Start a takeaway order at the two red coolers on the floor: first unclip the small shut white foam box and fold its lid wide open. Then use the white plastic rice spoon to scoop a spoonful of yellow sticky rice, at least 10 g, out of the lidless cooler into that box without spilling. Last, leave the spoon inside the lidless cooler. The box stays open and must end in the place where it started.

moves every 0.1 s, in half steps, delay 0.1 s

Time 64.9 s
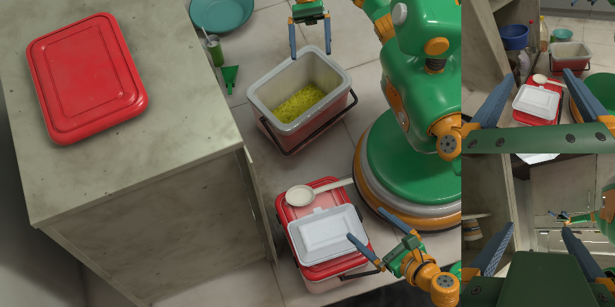C562 R505819486499522402598482495080e549833545 L528817367445538574579495561080e598804356

hold
R502494500 L502494500
R502482500e500482500 L502482500e500482500
R500466500e500464500 L500466500e500464500
R500454502e500454500 L500452500e498456500
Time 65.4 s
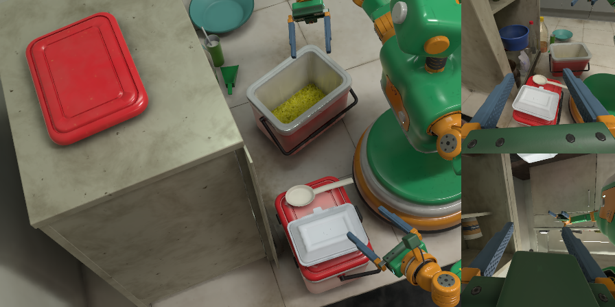C562 R505816486499522402598482495080e549832545 L528814367445538574579495561080e598803356

R500446502e496452502 L500444500e496460498
R502452500e498456500 L502450502e498460500
R502456500e500458500 L500458502e500458500
R502458500e500458500 L500460500e500458500
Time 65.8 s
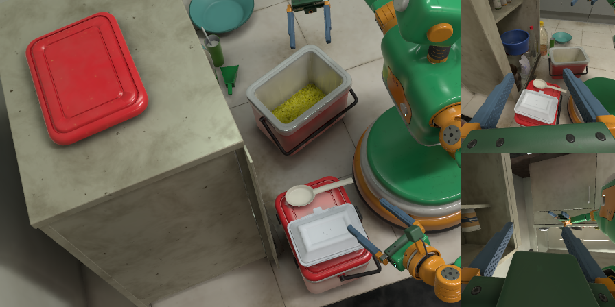C562 R505806486499522402598482495080e548822545 L528803368445539574579495561080e598794356

R500464500e502460500 L502462500e502458500
R500476500e504468498 L502474500e504458502
hold
hold
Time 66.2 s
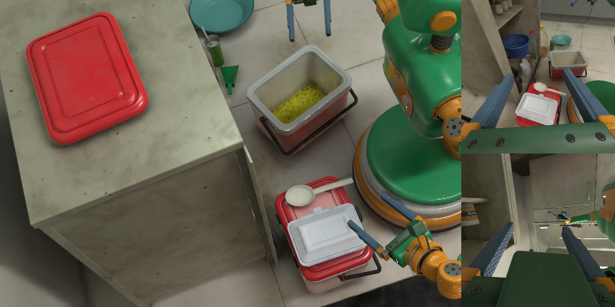C562 R505799486499522402598482495080e549813545 L528797367445538574579495561080e598785356

hold
hold
R502498502
R500502498498502496460 L500506502500500498466
R496508486490506482460 L498522506498504492500
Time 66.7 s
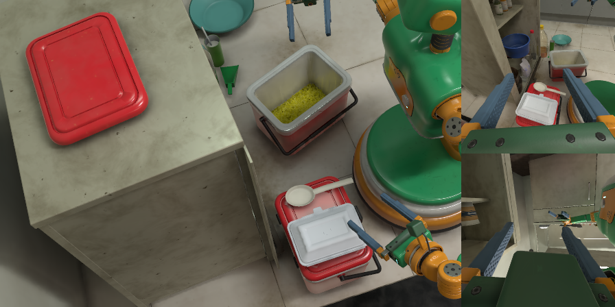C562 R505799486499522402598482495080e549813545 L528797367445538574579495561080e598784356

R492520468482510462460 L496548514496508484500
R486534450472516438460 L492578524494512474500
R484546436466520420465 L492600532492516466500
R482556430466520410500 L492610536488520464500
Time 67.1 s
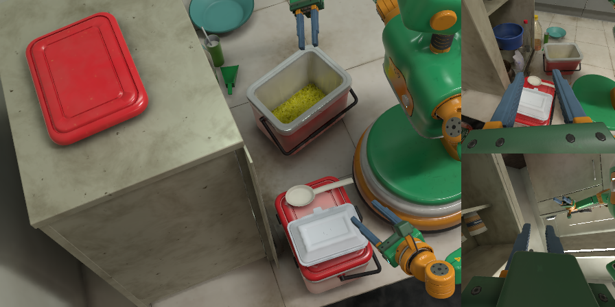C562 R503802481498513401593463493025e552817543 L527804369452544576581489558046e594789355

R484562428468516406500 L494612538482522464500
R488568426472514402500 L494610540478524464500
R494574424478512402500 L496608542474524466500
R498582420482512402500 L494606546470526470500
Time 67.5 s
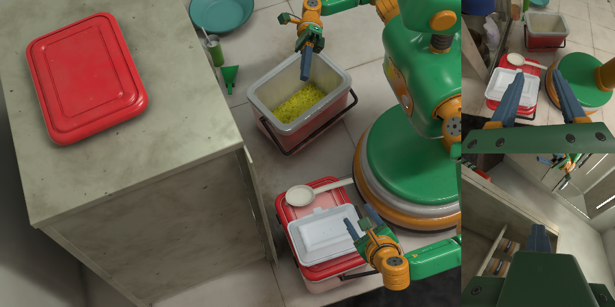C562 R499817464485492401541409501000e557823539 L525831378482563576584470545046e582801355

R504588420486510402500 L490604548466526474500
R514592422492508404500 L484600548460528478500
R522596424498506408500 L478596548456528482500
R528598426504506412500 L470586548452526490500
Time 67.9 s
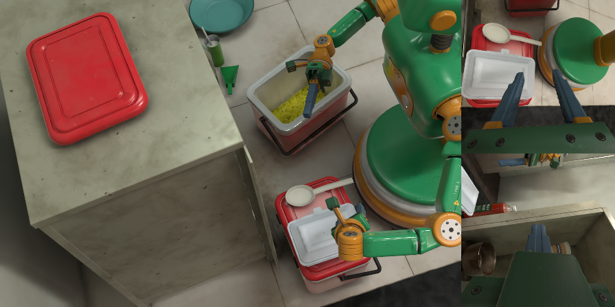C562 R500835446473495404473405513000e555828535 L523854389511580559585461537046e567809360

R534602430508508414500 L462576550450526500500
R542602436514510418500 L452562554450524510500
R546606442518510424500 L444548558450520518500
R548608454524512432500 L438534560454516526500
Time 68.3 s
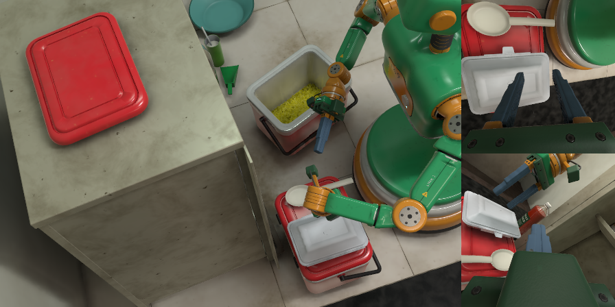C562 R505853432469512406428433515000e547832530 L516869398523593528589468532046e551814372

R548600466526512444500 L440520558460512530500
R538576480524508462500 L454508546472506526500
R524548490516506478500 L470500530486502518500
R512524496510502490500 L486498514496502510500
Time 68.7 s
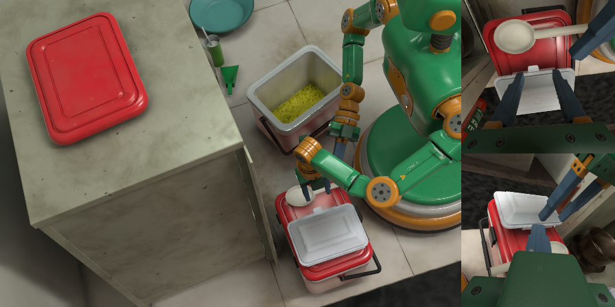C562 R515875423472541413406470516000e538834522 L503875411507599492596496528046e540815386

R506508500504500496500
R502500500
hold
hold
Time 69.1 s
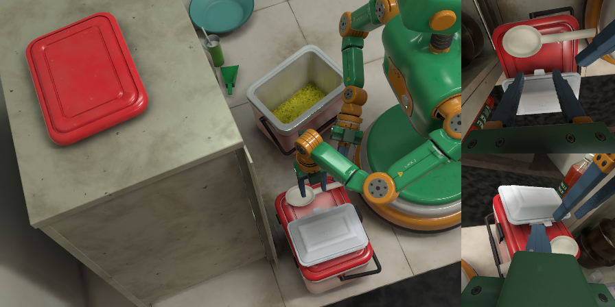C562 R517878422473545415405474517000e537835520 L501875412503599490596500528046e540815387

R498508496498500500500 L502512496500498500500
R496516490496500500500 L504526490
R496528482494500500500 L506540486500496500500
R494536476494500498500 L506548482
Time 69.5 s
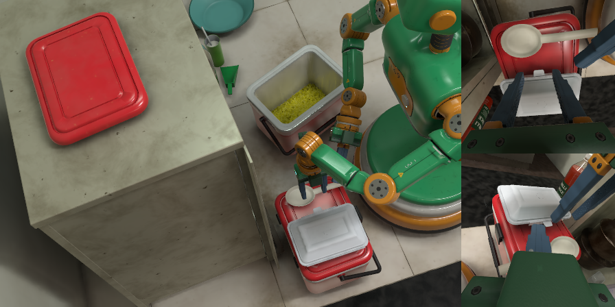C562 R516880421473544414405474517000e538836519 L502878412503599490596500529046e540816387

R494538476494502498500 L506550482500498500500
R492538476494502498500 L506546484500498500500
R492540476492500500500 L504538486500498502500
R494540476492500500500 L504532486500498502500
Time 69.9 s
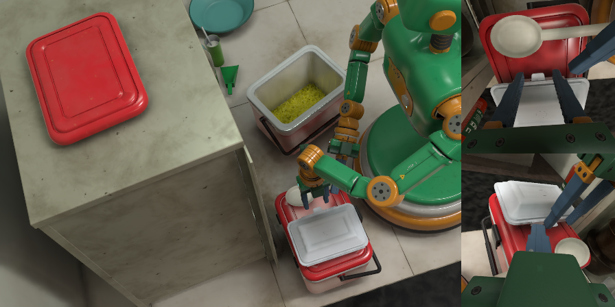C562 R515888416473540412405476519000e544841511 L503888408504599490595499531046e543819387

R496532482496502498500 L504522490
R498522488498502498500 L502512494
R498512494 L500504498
R500506498
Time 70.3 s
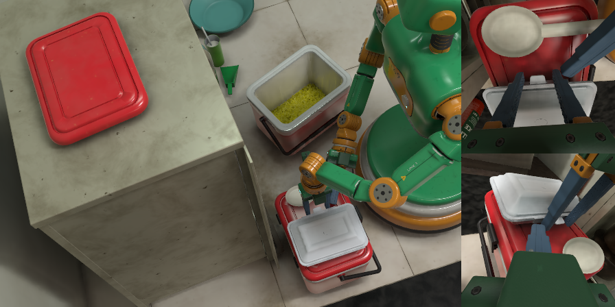C562 R514894412473536410405478520000e549844502 L503893406503599490595500531046e544821387

hold
L502500500500500500460
L502500500500500500460
L500500500500500500464
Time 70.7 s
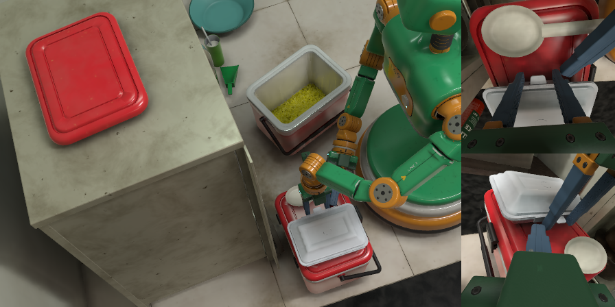C562 R513895411473536411405478520000e549844501 L503893406503599490595500531036e544821387

hold
hold
hold
R500502496500498500500
R500506492
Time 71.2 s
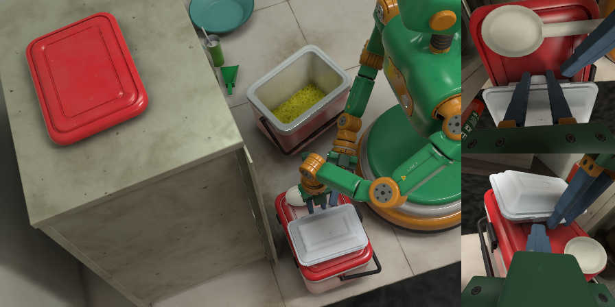C562 R513895411473536411405478520000e549844501 L503893406503599490595500531025e544821387

R500508490500496500500
R502506490
R502500492500498500500
R500494498
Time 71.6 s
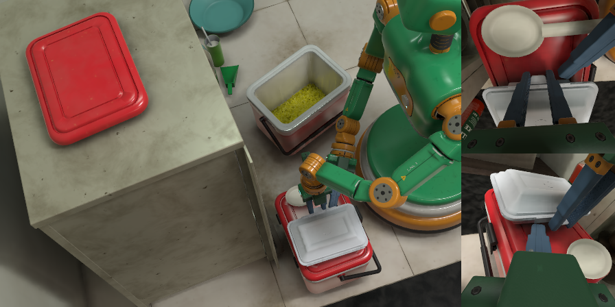C562 R513896409475536410404478518000e548844498 L503893406503599490595500531025e544821387

R500490502
R500488502
R500486500
R500486500
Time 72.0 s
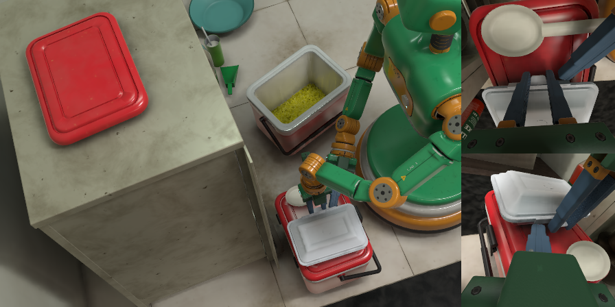C562 R513895409475536410404478518000e547844500 L503893405504599490595500531025e544821387

R500488500
R500488500
R500488500
R500490500
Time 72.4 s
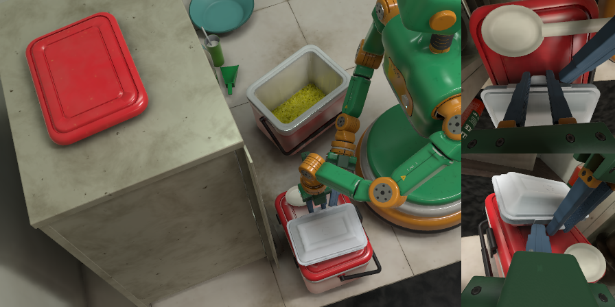C562 R513893409475536410404478518000e546843502 L503893406504599490595500531025e544821387

hold
hold
hold
hold
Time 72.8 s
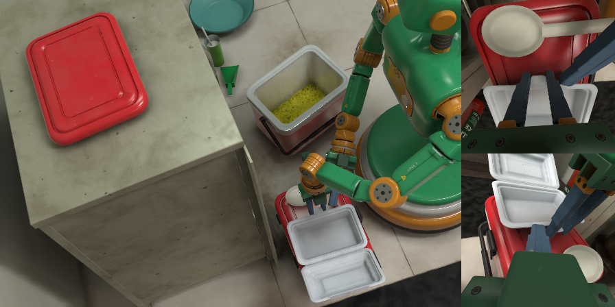C562 R513891409475536410404478518000e546843502 L503893406503599490595500531025e544821387

hold
R502494510500502500500
R504490520500504500500
R508486532500512496500 L500500506
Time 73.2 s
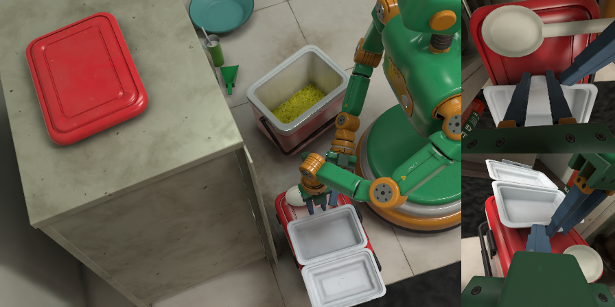C562 R513891410475536410404478518000e546843503 L503893406503599490595500531025e544821387

R512484540502520488500 L498500512500498500500
R514484542502528478500 L494498518500496500500
R516488542502534470500 L492498522500496500500
R516490540504540466500 L492500524500496500500
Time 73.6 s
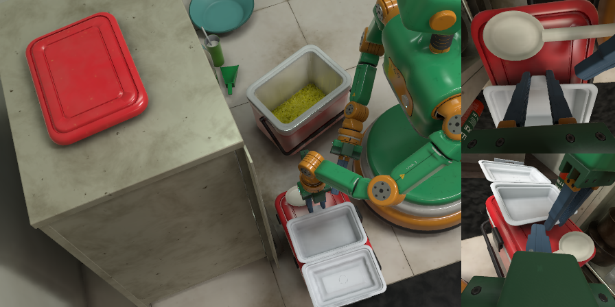C562 R515888417468539414405483528000e551842512 L503893407504599490595500532025e543821389

R518494540504544462540 L492500524500496502500
R518498538504544462540 L494500520
R520504536504544460540 L496500514
R520510532504544460521 L498500508
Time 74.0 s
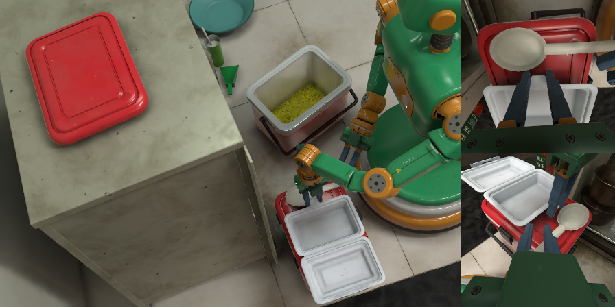C562 R520887426455553428418508557028e562841516 L501893413504599490594500535025e541821393

R518514530506544460500
R520516528506544460500
R522516526506544462500 L500498500500498500525
R518514522504536470500
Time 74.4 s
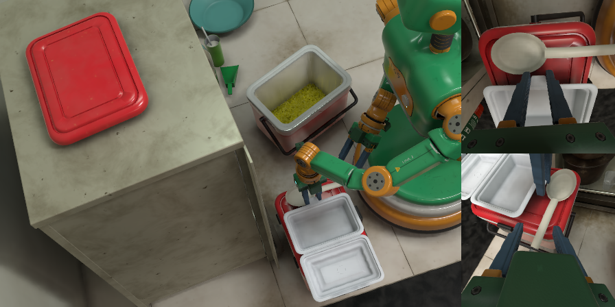C562 R525889433453569446445525580049e573840511 L501893414503599490594500535025e541821394

R512510516504524478500 L500500500500500500500
R506506508502512488500
L500498500
L500484502
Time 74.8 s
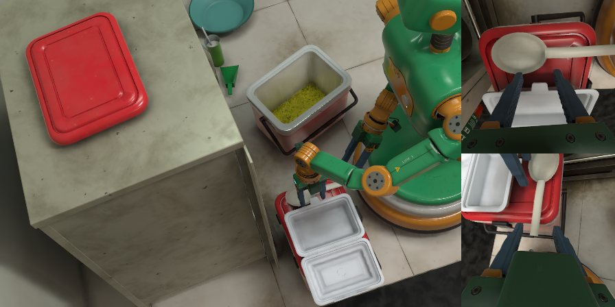C562 R527891436456578456466531589049e578840506 L501893414504599490593500536050e541821394

L500470504
L500452502
L502440496500498502500
L504444480500498508500
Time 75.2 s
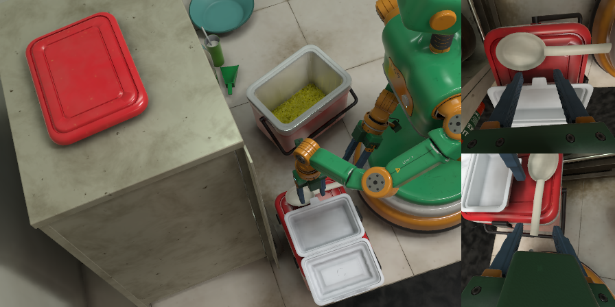C562 R527891436456578456467531589049e578840506 L500887414503599490593500536050e540819392

L508456460500496512500
L512470438500494518500
L516482418498492522500
L520490404498492526500
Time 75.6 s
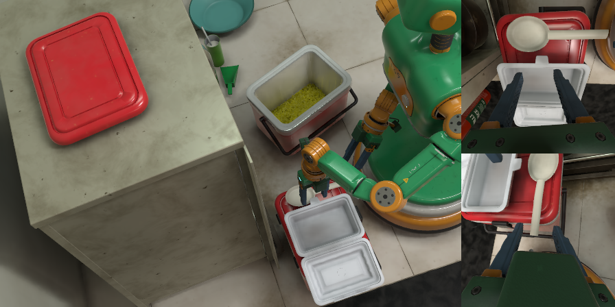C562 R527891436456578456466531589049e578840506 L502877406494599490592509538050e545816380

L522496398500492528500
L522496394500490530500
L522496392498490530500
L522496394498490528500
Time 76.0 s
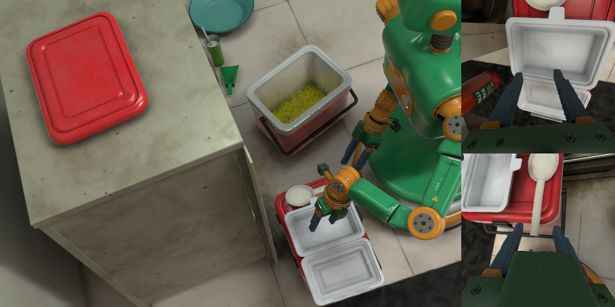C562 R527891436456578456466531589049e578840506 L506876385473596490585529544050e564813363

L520494398498490528500
L518494418498492524500
L512496442498496516500
L506498470498498508500
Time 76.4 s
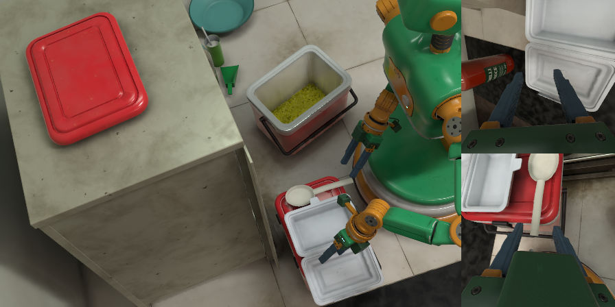C562 R527891436456578456466531589049e578840506 L509875366457589487576544548050e582806356

hold
hold
hold
hold
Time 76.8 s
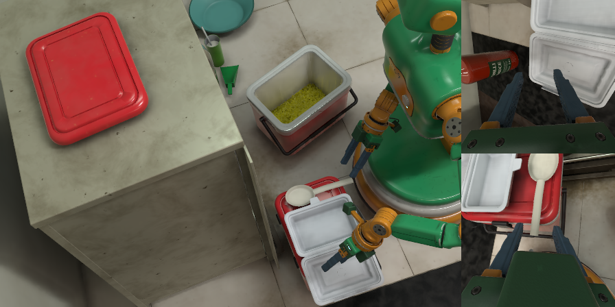C562 R527891436456578456466531589049e578840506 L511875360452587486573548549050e585804355

R500510494
R500522488500502500500
R498534482
R498540478498502500500
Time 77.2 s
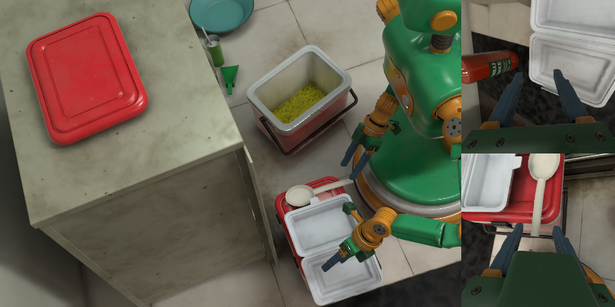C562 R527893435456579457467530589049e578840505 L511875360452587486573548549050e584804356

R498540480
R498534484
R498524488500500500500
R500514494
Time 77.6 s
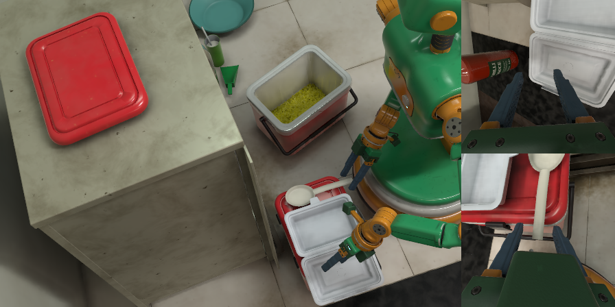C562 R526902430455578457468531590049e576841499 L511875360452587486573548549050e584804356

R500506498
hold
hold
R500498500500500500460
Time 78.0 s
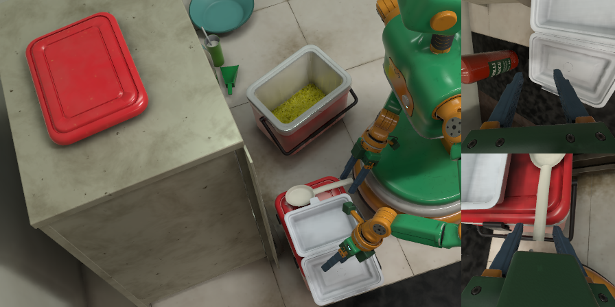C562 R526904430455578457468531590049e576841498 L511875360452587486573548549050e584804356

R500500500500500500460
R500500500500500500464
hold
hold
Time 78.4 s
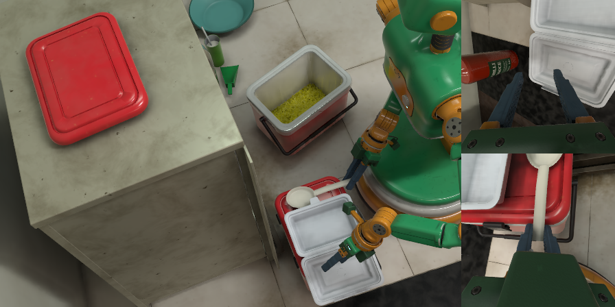C562 R526904430455578457468530590016e576841498 L511875360452587486573548549050e584804356

hold
R498490506502500498500
R494478512504502494500
R486464520508502488500e482504510
R478454528510504484500e474506506
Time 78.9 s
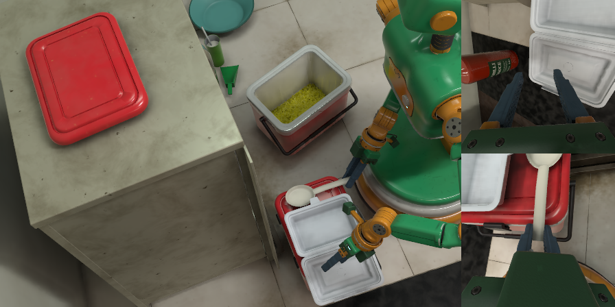C562 R526901431457580459469530590016e576842499 L511875360452587486573548549050e584804356

R470446536510506478500
R462446544510508474500
R454450556510508472500
R450454568508510474500
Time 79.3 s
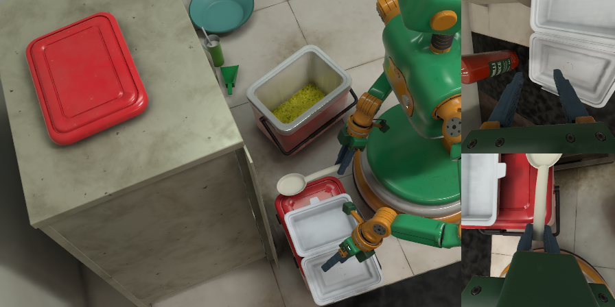C562 R520890438469589466477528593016e568843499 L511875360452587486573548549050e584804356

R448464582506508478500
R450474594506506482500
R454484606506504488500
R460494616506502492500
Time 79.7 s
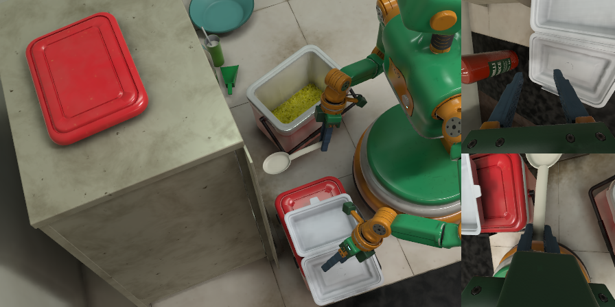C562 R509882454483594470486527595016e557844500 L510875360452587486573548549050e584804356

R464500622504502494500
R468502624504500496500
R480502620504500496500e496474572
R494502616506498496500e504468574
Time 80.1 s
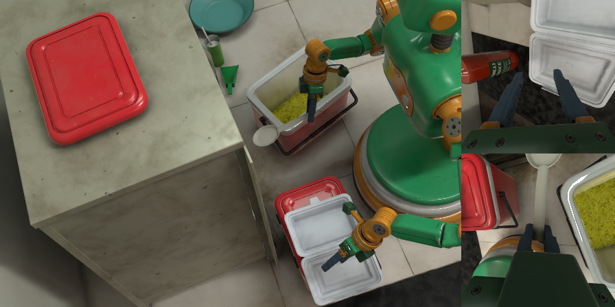C562 R502881478489595471487527595016e553841513 L511875360452587486573548549050e585804356

R508502612506496496500
R522504606504496494500
R538504602504496494500
R548504598506494494500
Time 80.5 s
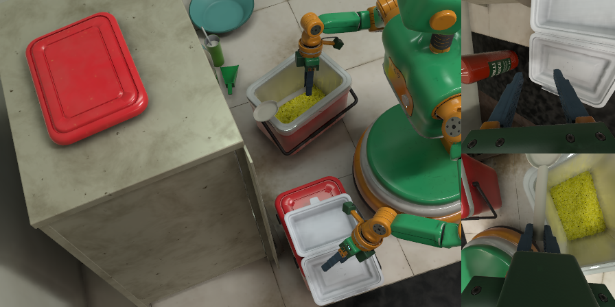C562 R503881501493596472486527595016e556835527 L511875360452587486573548549050e585804356

R552504596506492494500
R552504592506492494500
R542504576504494494500
R532504556504496496500
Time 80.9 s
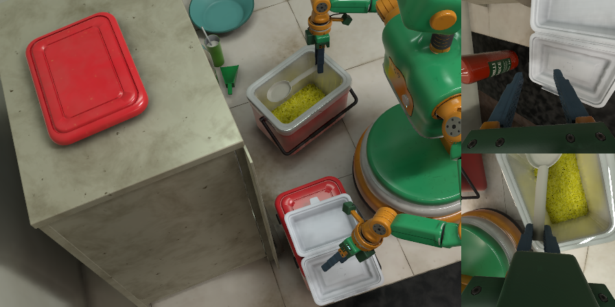C562 R513881521497596473481526595016e566829533 L511875360452587486573548549050e584804356

R518502532
hold
hold
hold
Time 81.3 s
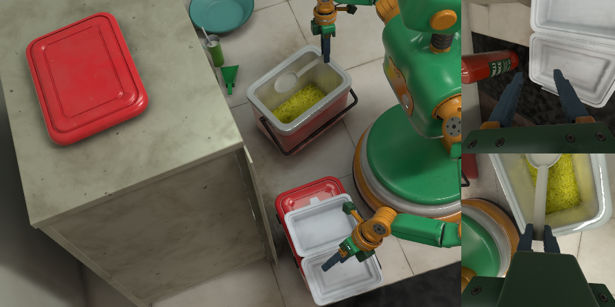C562 R517881528499597474479525595016e568827535 L511875360452587486573548549050e584804356

R500504502 L502504500
R500518502e498520498 L502516500e500518500
R500532500e498536498 L500532500e500534500
R500536500e500540500 L500538500e500538500
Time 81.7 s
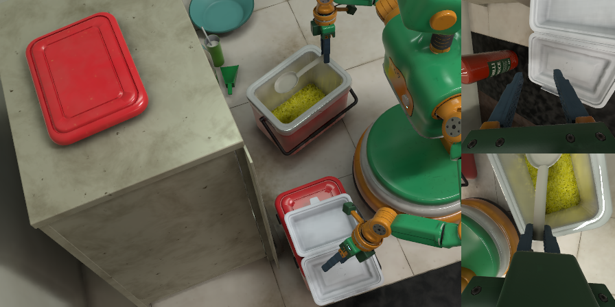C562 R517883528499597475480525595016e568828535 L511876360452587485573548549050e584805356

R502528500e500530500 L500528500e500530500
R502514500e500516500
L502502500
hold
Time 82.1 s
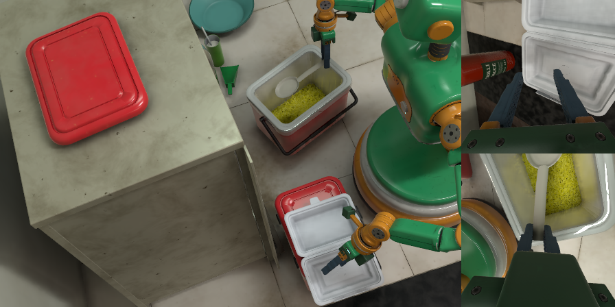C562 R517889528499597475480525595016e568835534 L511882360452587486573548549050e585811356

L500502500
hold
R500504500500500498500
R504514500502500494500
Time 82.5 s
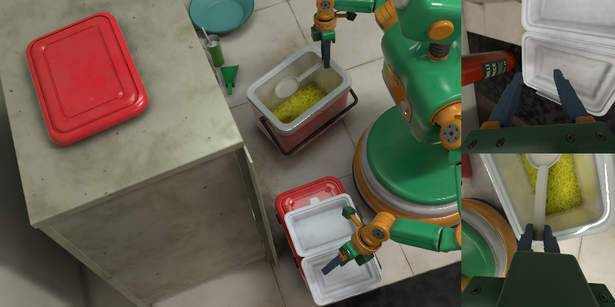C562 R517889528499597475480525595016e568834534 L511882360452587486573548549050e584811356

R506528500504500488500
R508546498506500482500
R510560494508502476500
R506564494508502472500
